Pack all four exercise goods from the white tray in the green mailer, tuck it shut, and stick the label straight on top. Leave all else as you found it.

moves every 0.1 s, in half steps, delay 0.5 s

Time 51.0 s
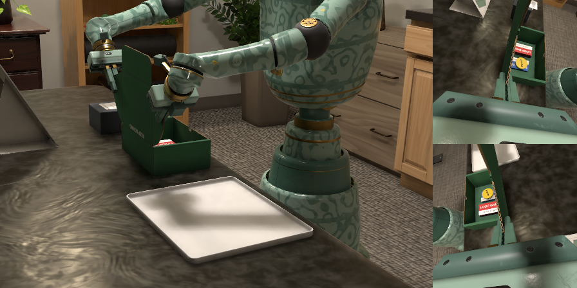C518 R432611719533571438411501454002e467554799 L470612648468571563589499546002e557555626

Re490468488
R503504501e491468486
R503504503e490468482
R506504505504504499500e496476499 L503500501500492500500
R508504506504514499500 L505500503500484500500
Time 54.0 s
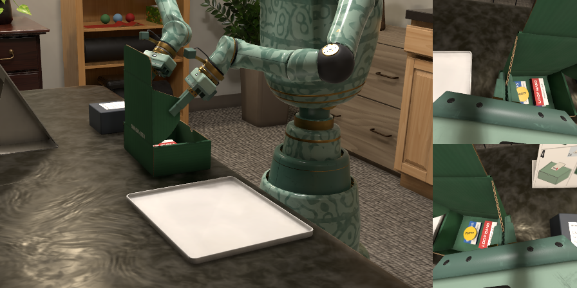C518 R447611716444571457439500579002e462531797 L476611662433570478469500595002e570572630

R523516506480506531500 L521526512482492531500
R521520508480502531500 L523528512482496531500e522520518
R521522508480500531500 L522530510480498531500e520516517
R521522508479500534500 L519532509478498532500e515518522
R519524509481498533500 L519534507478500530500
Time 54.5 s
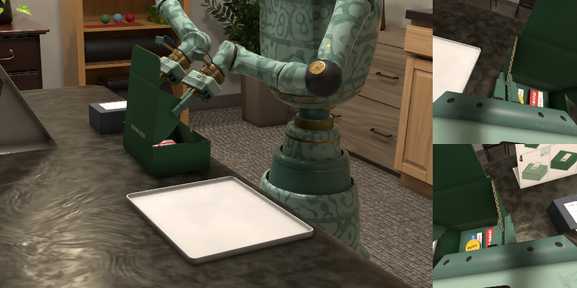C518 R452613715426558466459501591002e465548790 L478613666429557459448498585002e571584641

R518526509483494533500 L516534505477504528500
R515522508484492530500 L514530504478504524500
R513518507489492524500 L511526503481504519500
R509512503492494515500 L508518500486502509500
L504510499
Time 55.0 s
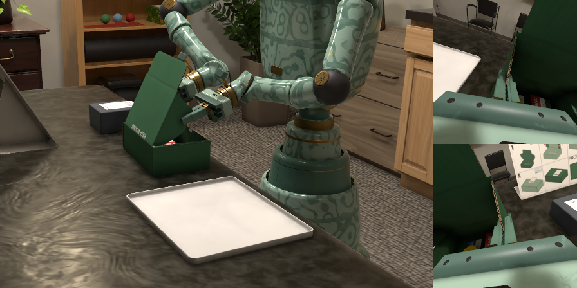C518 R457621718411523460460503592002e473566788 L483621669416522450448494585002e576588645

R504500501496496501500
R504498501 L497504499497498497500
hold
hold
R500500500500500500500
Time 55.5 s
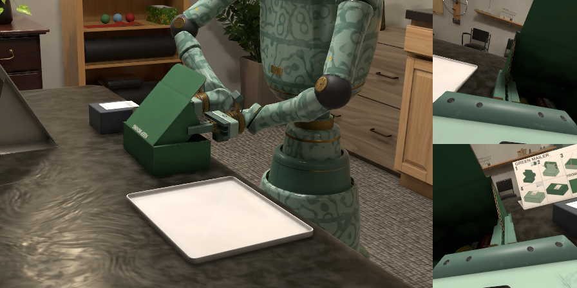C518 R459625720410502456456501590002e480574787 L486625670412501453453496588002e578591649

hold
hold
hold
R500498500499498498524
hold
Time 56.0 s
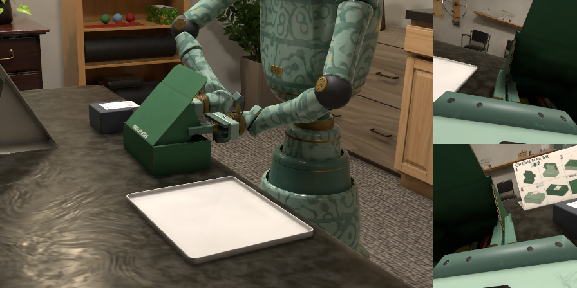C518 R459625720410502457457500590002e480575788 L486626670412501453453497588002e578591649

L499504498
R500500500498500501500
R508500504498500501500
R529498514497498499500
R549494529497498497500
R562490546496502495500
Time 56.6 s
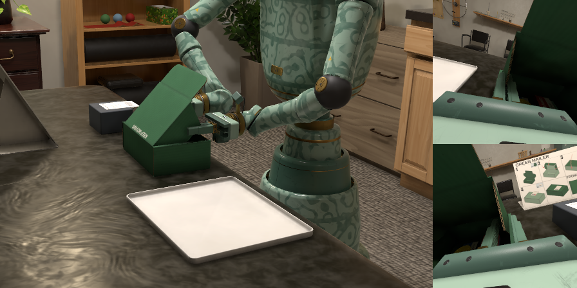C518 R459625720410502456456500590026e479574788 L486626670412501453453497588002e577591649

R554480554493506492504
R517466554486512483500e498492555
R481458548482516476505e482472551
R468454539482518474500
R469452528482518474503
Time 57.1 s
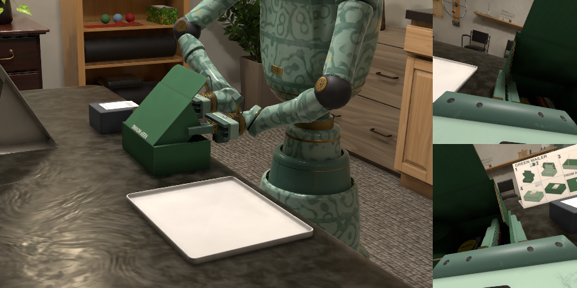C518 R468624726410504456456503590026e482578794 L486626670412501453453497588002e577591649

R470450518482518474500
R469448508481518472503
R468446497483516474500
R470444490483516474503e485476507
R471444486482518474500e487480498
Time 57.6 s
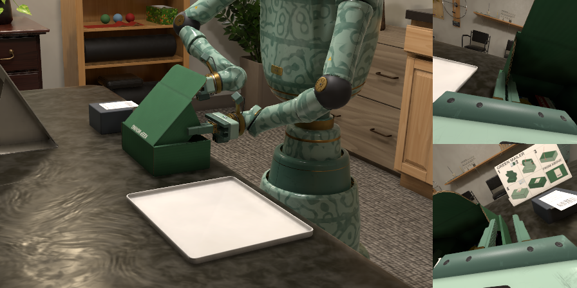C518 R466614738407518467472525593037e479572808 L486626670412501453453497588002e577591649

R471446482482518474503
R475448480483516474500
R480450477483516472503
R485456473481518472500
R494466468482518474500e496510459
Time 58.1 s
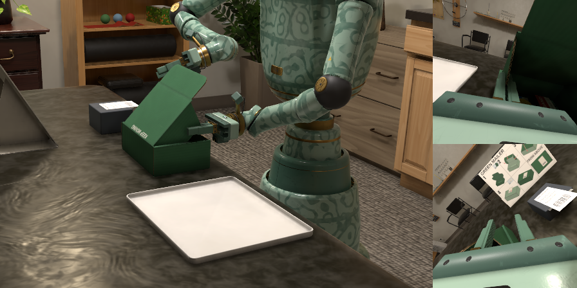C518 R458599737410537477496545589043e476565813 L486626670412501453453497588002e577591649

R505476461483516474500e499516448
R515484454483516474505e506524439
R526492448482518474500e514532431
R533500444482518474500e519532427
R536504441482516474500e522526428
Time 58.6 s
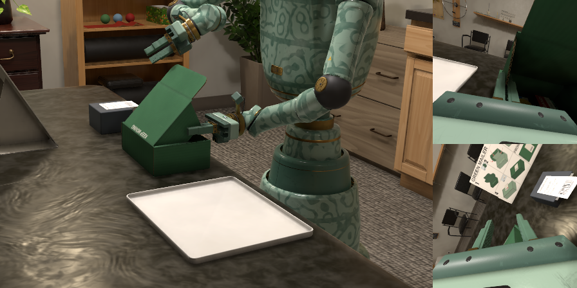C518 R453587730419556483523557578049e474565807 L486626670412501453453497588002e577591649

R540506440481516472504e508504432
R542506439481516472500e492478440
R542508439483516472503e483464446
R542506439483516472500e483458451
R539506444483516474500e488466455
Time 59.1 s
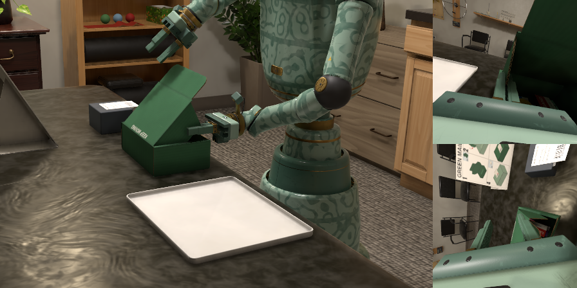C518 R460585715433572485550560562054e478573788 L486626670412501453453498588002e577591649

R531504453485512479500e500484466
R522502468489508485500e507498477
R510500484
hold
hold
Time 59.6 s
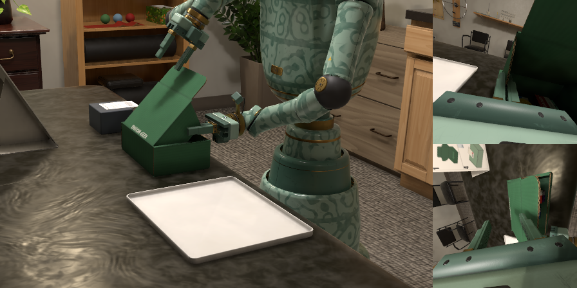C518 R472587698451585481575552541061e475564773 L486626670412501453453498588002e577591649

hold
hold
hold
hold
hold
R506512506500498500500 L499500498
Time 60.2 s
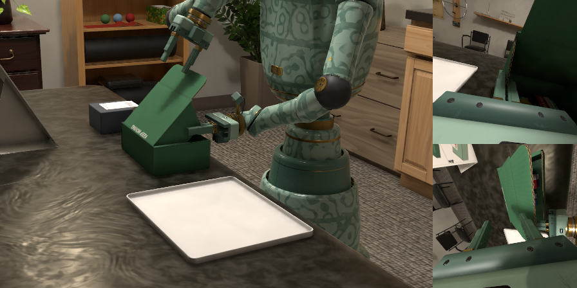C518 R474587694455587479578550537061e476564770 L486626670412501453453497588002e577591649

R514524510499496498500 L499498498
R516532512503496495500 L499498498
R513538509505498490500
R511544507507500489500
R506546506507502489500
R504546505507500489500
R503546503505500490500
R501544502505500490500
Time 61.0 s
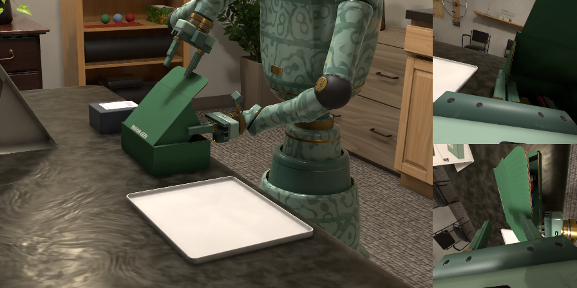C518 R477593696459589479579546540061e478568773 L486626670412501453453498588002e577591649

R498544501505500490500
R495542497504500492500
R490542495503500495500
R487538493503500497500
R486534494 L499498498499498498512
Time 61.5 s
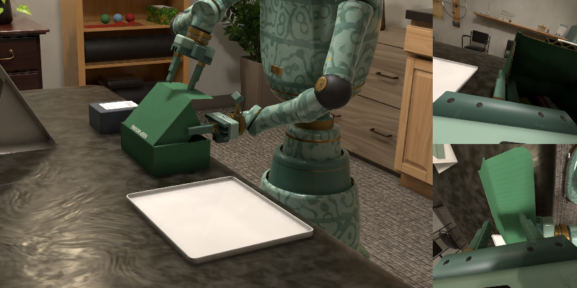C518 R478605697468594484584535542060e480572774 L486626670412501453453498588002e577591649

R491526497
R496518501 L500498500500498500500
hold
L505500503
L521498512
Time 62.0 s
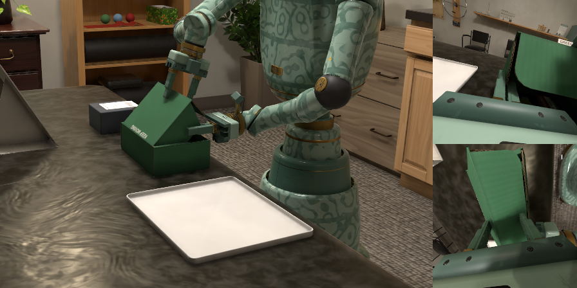C518 R476613695472595486585531543062e482574774 L486626670412502453452498588004e577591649

L541498525
L568498538501502497500
R498504501498500501490 L583496539501504496500e553506494
R498508501499500503490 L570490510502508485500e545484461
R498512501499502504490 L548488479503514476500e535462431
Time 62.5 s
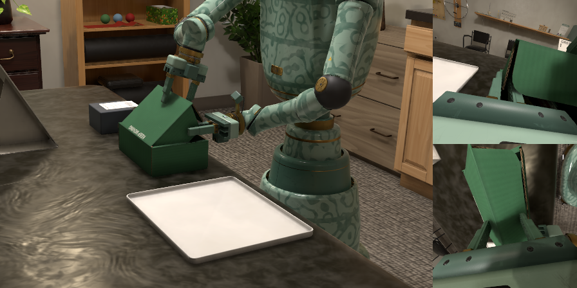C518 R475615695473595486585530543063e483575774 L487625670412502452452498588014e579591649

R500514500498502507490 L535486464503518470500
R505518503496500508490 L529484460503520468500
R508522504493500511490 L526484461505520469500
R510526505491500513500 L524484461505518469500
R510526505492500515500 L514484464503518470500
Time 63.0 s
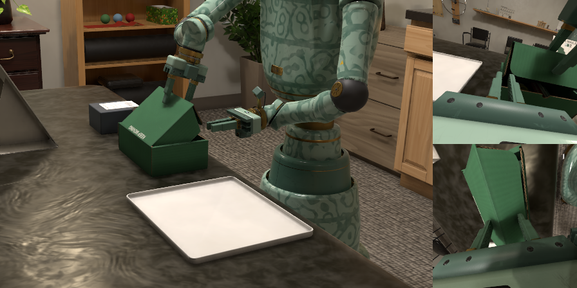C518 R475616695472595486585532543049e483575774 L504624676411510456456501590014e591589642

R510524505495500512500 L503486468503518468497e502426447
R508520504497500505500 L487488473505518467500
R508516504 L476488478505518467500
R508514506504500492500 L464488484505520469500
R513512507509500487513 L454488487505520469500
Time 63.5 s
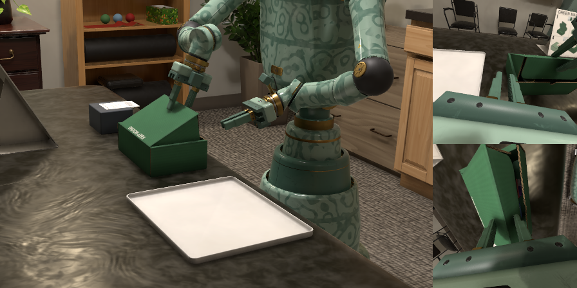C518 R477622696461590480580544540038e486579778 L512619664412540475476508597014e598570622

R515512508510500484500 L450488488505518467500
R518510509508500485519 L451486490505518467496e437440486
R523514512505500488500 L453486491505520467500
R520518511501500496513 L453486489505518467500
R518522509 L453486489505518467500
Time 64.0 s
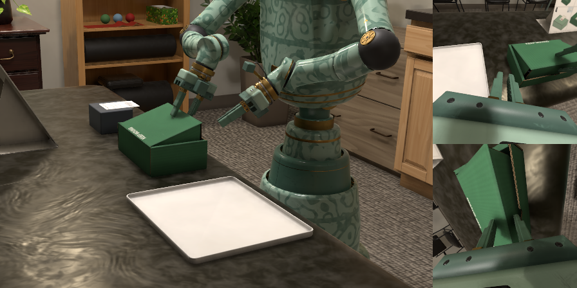C518 R479627697463591481581542541049e487581779 L504616659425565492497509600011e591554614

R510522505 L453486489505518467495
R505522503 L455486491505518467500
R503522501 L458486492505518469500
R503520501 L464486492504516474500
R503518501 L474490496504512480500
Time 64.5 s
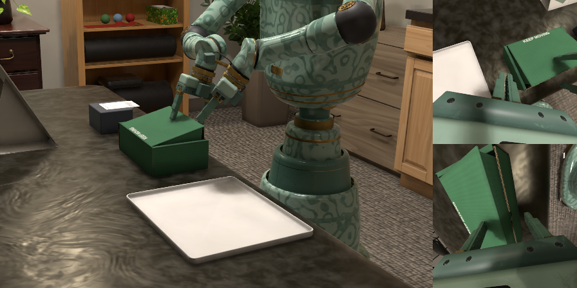C518 R484631700469594484584534542082e489582780 L491613656447585506517504599005e573539612

R503514501 L487494500503506489500
R503510501
hold
hold
hold
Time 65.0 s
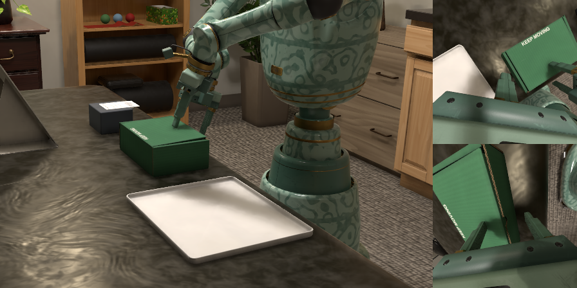C518 R485636700469594484584535542082e490584780 L480610653472595515531494595000e557531618

R501504502
R503500501
R507482510
R509462522499500503489
R501460550493500513500 L500498500
R490472576487500525488
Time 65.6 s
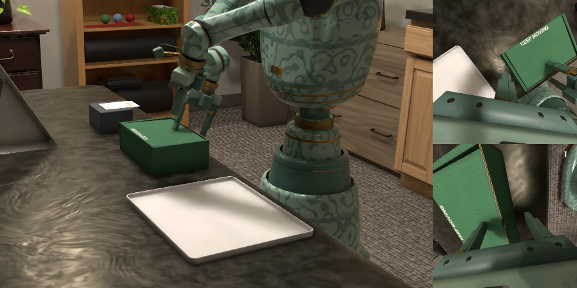C518 R485637700469594484584535542082e490584780 L480610653473595516531493595000e556530619

R482482589484500530500
R478488591483502533490
R475492589482502535500
R473494588482500535493
R466496586483500534500
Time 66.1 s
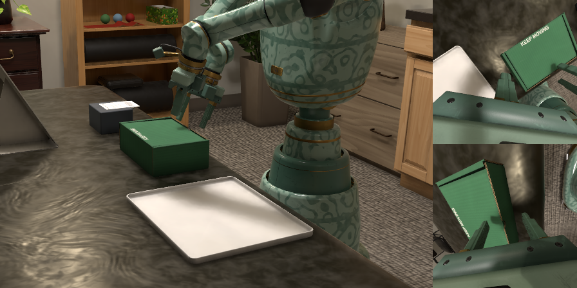C518 R485630710460589479580545541059e489584792 L479610653473595516531493595000e556531619

R461498583483500533495e501456585
R458502582481500533500e503454577
R453504579482500535500
R450506576483498534500
R445508573483498534495
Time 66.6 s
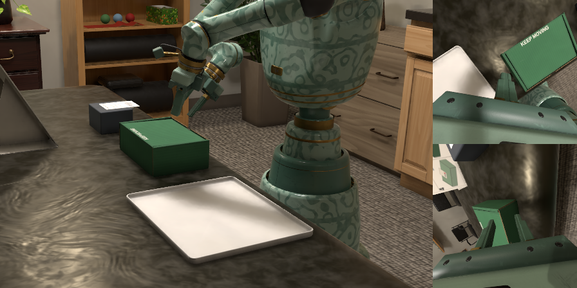C518 R477629737433566466559575530037e490578820 L479610653473595516531493595000e556531619

R443508574482500535500
R443508574481500533500e510490520
R445508572481500533500e507498510
R446510569483500533497e511508503
R458508559485500528500
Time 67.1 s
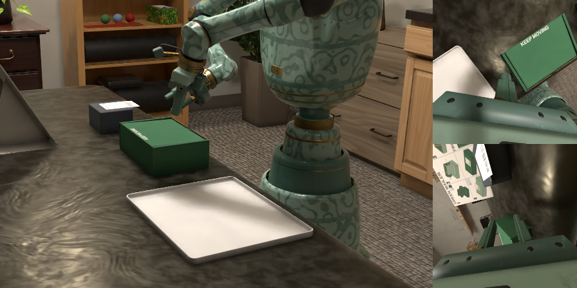C518 R463630758417535457531594516032e492568837 L479610653473595516531493595000e556531619

R468504545490500522500
R482502524495500512500
hold
hold
hold
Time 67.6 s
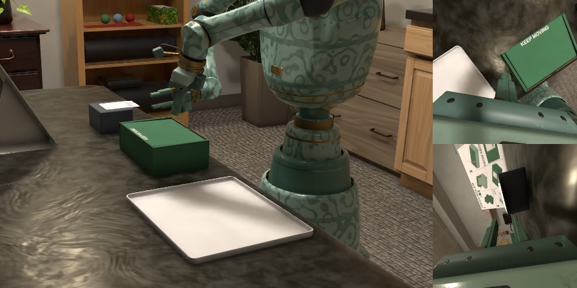C518 R449633776412504453503600501029e496569840 L479610653473595516531493595000e556530619

hold
R489502493
R477506486500500500497
R465506482
R462504480500500500497
